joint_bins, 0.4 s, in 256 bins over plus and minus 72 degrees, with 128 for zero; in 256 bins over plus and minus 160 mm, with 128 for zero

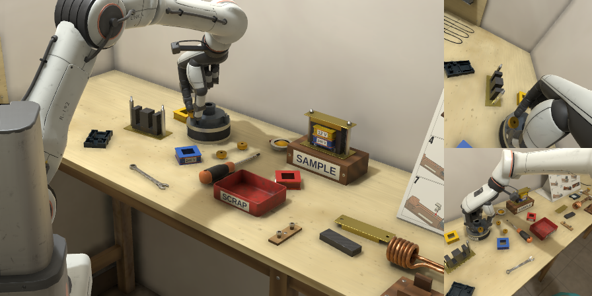R joints 41 30 79 20 68 -96, 639 -340 87, -1 1 -100, 95 33 0, 16, tips 22 41 176, 22 93 178, 9 63 90, -14 60 81, -31 59 73. Torso joints 371. Base. Camera -1066 -262 799, 90 -8 -43, -8 -100 1

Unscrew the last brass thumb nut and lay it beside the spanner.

121 114 149 121 87 196 33 128 127 129 127 129 128 127 129 133 128 127 132 127 127 131 128 128 128 128
